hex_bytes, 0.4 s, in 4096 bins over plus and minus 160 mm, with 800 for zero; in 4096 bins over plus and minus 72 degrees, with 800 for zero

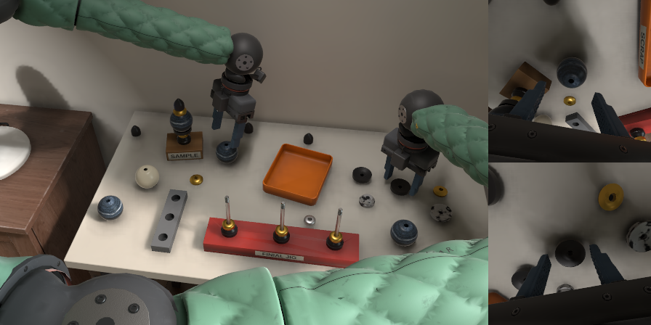R 339 884 796, 0 100 0, 68 0 -74, 59. L -63 827 908, -22 97 -15, 57 0 -82, 70. Base. Camera 913, -2 71 70, 100 2 0

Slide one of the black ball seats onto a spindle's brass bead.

7FC80987080080080076E8008008008008008005DD800800800
